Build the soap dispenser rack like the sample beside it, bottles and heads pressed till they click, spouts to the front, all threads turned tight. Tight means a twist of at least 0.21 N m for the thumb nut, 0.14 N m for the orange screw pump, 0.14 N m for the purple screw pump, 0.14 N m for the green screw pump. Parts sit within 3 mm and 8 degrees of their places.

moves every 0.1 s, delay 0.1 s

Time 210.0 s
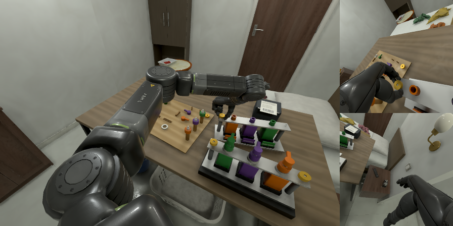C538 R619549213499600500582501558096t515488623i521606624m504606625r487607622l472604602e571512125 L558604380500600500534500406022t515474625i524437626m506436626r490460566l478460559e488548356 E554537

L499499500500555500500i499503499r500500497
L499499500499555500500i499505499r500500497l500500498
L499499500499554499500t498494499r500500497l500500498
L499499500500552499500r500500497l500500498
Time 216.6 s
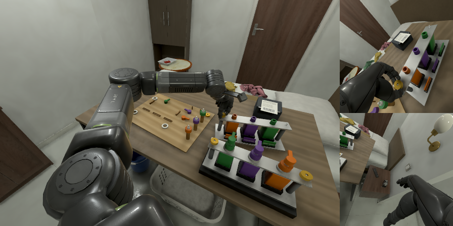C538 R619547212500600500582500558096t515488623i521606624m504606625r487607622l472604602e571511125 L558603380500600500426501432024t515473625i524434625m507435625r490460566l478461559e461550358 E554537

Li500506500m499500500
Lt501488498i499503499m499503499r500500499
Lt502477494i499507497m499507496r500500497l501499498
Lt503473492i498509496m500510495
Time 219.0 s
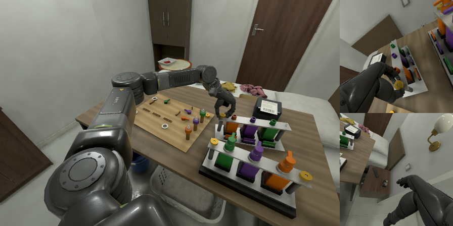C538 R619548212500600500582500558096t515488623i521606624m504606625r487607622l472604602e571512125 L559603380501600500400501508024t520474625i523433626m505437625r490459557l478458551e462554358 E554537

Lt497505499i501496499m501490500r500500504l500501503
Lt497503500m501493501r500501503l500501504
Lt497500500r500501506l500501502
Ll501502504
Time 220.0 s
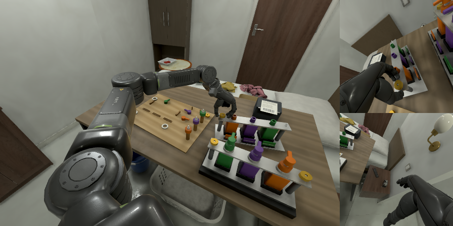C538 R619548212500600500582500558096t515488623i521606624m504606625r487607622l472604602e571512125 L559604380500600500400500508034t515478625i524429625m506428626r490460566l479461559e462554358 E554537

L500500500500471501500
L500500499500461500500
L500500499500458500500m501500500
L500500500500458500500e502501500
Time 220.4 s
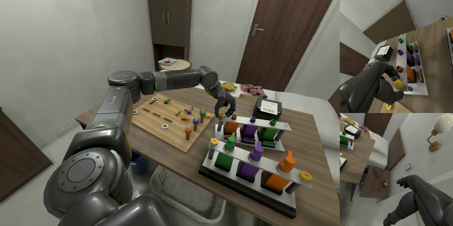C538 R619548213500600500582500558096t515488623i521606624m504606625r487607622l472604602e571512125 L558604380500600500403500474034t515478625i524429625m506428625r490460566l479461559e459552358 E554537

L500500500500454500500
L501499501500454500500
L501499501501469500500m500501500
hold
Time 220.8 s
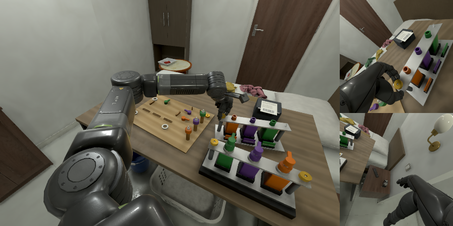C538 R619548213500600500582500558096t515488623i521606624m504606625r487607622l472604602e572512125 L558604380500600499436499423034t515478625i524429625m507428625r490460566l479461559e463553358 E554537

hold
Lt500496500i500501501m500503500
Lt500494500i500504501m500505500
Li500504500m500505500
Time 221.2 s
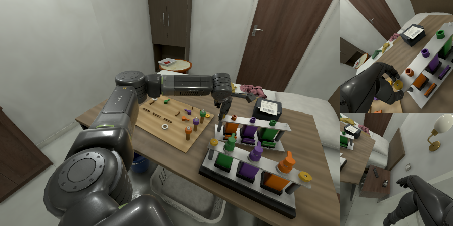C538 R619548213500600500582500558096t515488623i521606624m504606625r487607622l472604602e572512125 L558604381500600500445500416033t515477625i524429625m507430625r490460566l479461559e465553358 E554537

Lt500495500i500506500m500505500
Lt500500499i500506500m500505500
Li500506500m500505500
Lt500497499i500502499m500501499
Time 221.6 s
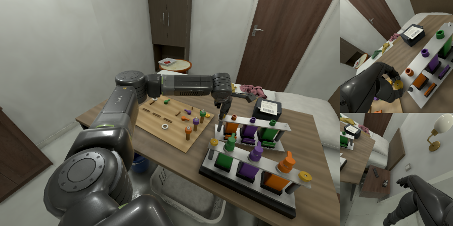C538 R619548213500600500582500558096t515488623i521606624m504606625r487607622l472604602e572512125 L558604381500600500445500416023t515473625i524435626m507436626r490460566l479461559e465553358 E554537

Lt501486497i499505498m499504498r500500499l500500499
Lt502475493i498509497m499509496r500500497l501500497
Lt503470489i498513495m499512494
L500499500500501500500t503475491i498512496m500510495r500500497l501499497
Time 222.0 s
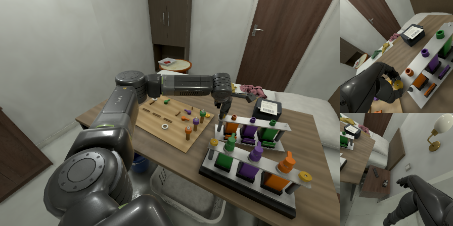C538 R619548213500600500582500558096t515488623i521606624m504606625r487607622l472604602e572512125 L558604380500600500445500416020t515471624i524436625m506438625r490460565l479461558e465553358 E554537

L500499500500507500500t503476492m500510496r500500497l501499498
L500499500500514500500t502481494i498510497m500508497r500500497l500500498
L500499500500519500500r500500497l500500498
L501499500500520499500t501478492i498511496m500509496r500500497l500500498
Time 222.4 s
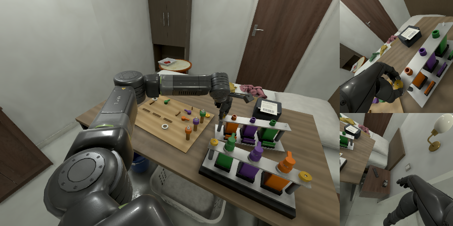C538 R619548213500600500582500558096t515488623i521606624m504606625r487607622l472604602e572512125 L558604380499600500437500422019t516471624i524436625m506438625r490460561l479460555e464553358 E554537

L501499500500520499500t500475491i498513496m500510496l500499498
L501499499500519500500t498472489i498514495m500510495r500499498
L501499499500519500500l500499499
L501499499500520500500t496473490l500499499
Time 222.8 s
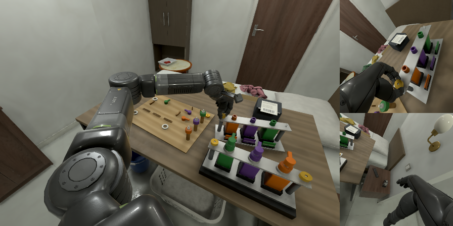C538 R619548213500600500582500558096t515488623i521606624m504606625r487607622l472604602e572512125 L558604381500600500419500442018t520470624i524436625m506439624r491460558l479460552e460554358 E554537

L501499498500520500500t495473490r499499499
L501499498500520500500e499498500
L501499498500520500500t493473490r499499499
L500499500500518500500t494480493i498510497m500508497
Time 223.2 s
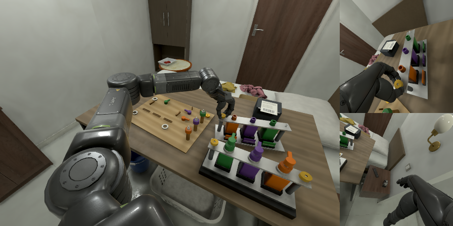C538 R619548213500600500582500558096t515488623i521606624m504606625r487607622l472604602e572512125 L559604380500600500406500466017t520470624i524437625m506438624r490459557l478459551e459554357 E554537

L500499500500512499500t497493498i500503499m500503499
Lt500501500i500499500m500499500r500501500
L500499500500502500500t499501500i500499500m500498500
Lt499502500i500498500m500498500
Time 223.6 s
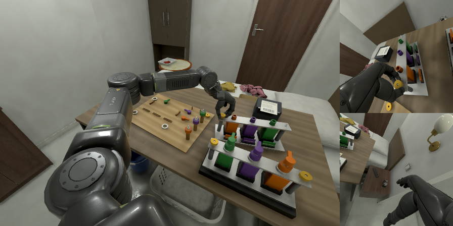C538 R619548212500600500582500558096t515488623i521606624m504606625r487607622l472604602e571512125 L559604380501600500402501482020t522471624i524436625m506437625r490459556l478459551e459554357 E554537

Lt498502500i500498500m500498500
Lt498505500i500494500m500494500r500500502l500501501
Lt495506500m500494500r500500504l501502503
Lt495504500l500502505
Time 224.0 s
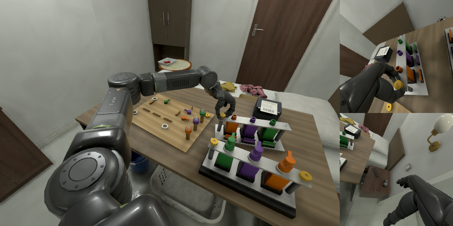C538 R619548213500600500582500558096t515488623i521606624m504606625r487607622l472604602e571512125 L559604380500600500401500483024t521474624i524434625m506435625r490459557l478459551e460554358 E554537

Lr500500506
Lt498500500l500500502
Lr500500504l501500502
hold
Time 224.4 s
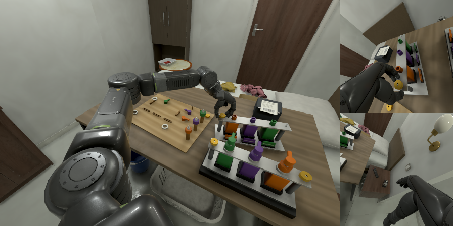C538 R619548213500600500582500558096t515488623i521606624m504606625r487607622l472604602e571512125 L559604380500600500401500483034t516478624i524429625m506429625r490460564l478461556e460554358 E554537

Ll501500502
Lr500500501l500500502
hold
L500499500500491500500
L500500500500475501500
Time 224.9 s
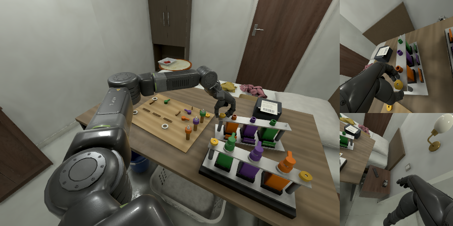C538 R619548213500600500582500558096t515488623i521606624m504606625r487607622l472604602e571512125 L558604380500600500402500482034t515478624i524429625m506429625r490460566l478461559e460554358 E554537

L500500499500463500500
L500499499500457500500
L500499500500461500500m500499501
L501499501500477500500
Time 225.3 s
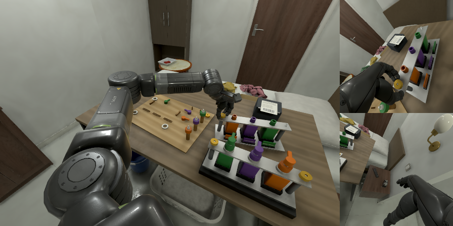C538 R619548213500600500582500558096t515488623i521606624m504606625r487607622l472604602e572512125 L558604380500600500423500436034t515478624i524429625m506429625r490460566l478461559e460553358 E554537

hold
L500499500500499500500
Lt500495500i500503500m500505500
Li500504500
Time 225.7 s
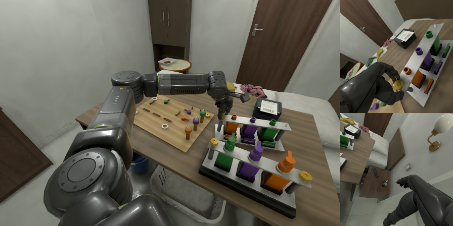C538 R619548213500600500582500558096t515488623i521606624m504606625r487607622l472604602e571512125 L558604380500600500432500427034t515478624i524429625m506429626r490460566l478461559e462553358 E554537

Lt500495500m500506499
Lt499496500i500504500m500506499
Lt499496500i500504500m500505500
Lt500501500i500504500m500504500
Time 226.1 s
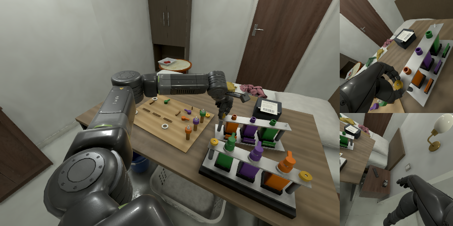C538 R619548213500600500582500558096t515488623i521606624m504606625r487607622l472604602e571512125 L558604380500600500432500427023t515473625i524434625m506436625r490460566l478461559e462553358 E554537

Lt500497499i499500500m500501499
Lt501486496i499505498m500505497r500500498l501500499
Lt502475492i499509497m500510496r500500497l501500497
Lt503471489i499512496m499513495
L500499500500503500500i498512496r500500497l501500497
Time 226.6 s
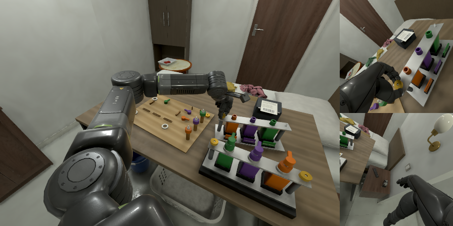C538 R619548213500600500582500558096t515488623i521606624m504606625r487607622l472604602e572512125 L558604380500600500431500427019t515471624i524436625m506438625r490460564l479461557e462553358 E554537

L500499500500510500500t503474491r500500497
L500499500500516500500t502481495i498509498m500508497l501499498e492497499
L500499500500519500500t501481494r500500497l500500498
L501499500500519499500t499481494l500500498
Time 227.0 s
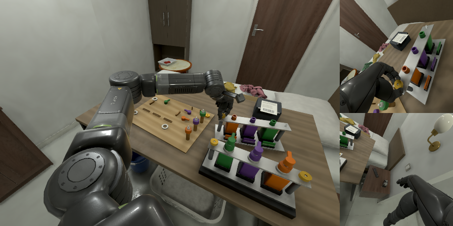C538 R619548213500600500582500558096t515488623i521606624m504606625r487607622l472604602e572512125 L558604380500600500421500439019t517470624i523435625m505438625r490460561l479460555e461553358 E554537

L501500500500519499500t498479492i499512496m501509496r500499497l500500498
L501499500500520500500t497476491i499513496m501510495l500499498
L501499499500520500500t496474490i498514495m500511495r500499498
L502499498500520500500t494474490r500499498l500499499
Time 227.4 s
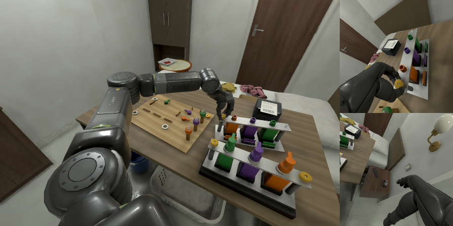C538 R619549213500600500582500558096t515488623i521606624m504606625r487607622l472604602e572512125 L559604381500600500408500462017t521470624i524436625m506439624r490459558l479460552e459553357 E554537

L501499498500520500500t493474490l500499499
L501499498500520500500t492474490m501509496r499499499
L501499498500520500500
L501499498500517500500t494484495i499509498m501505498r500499500
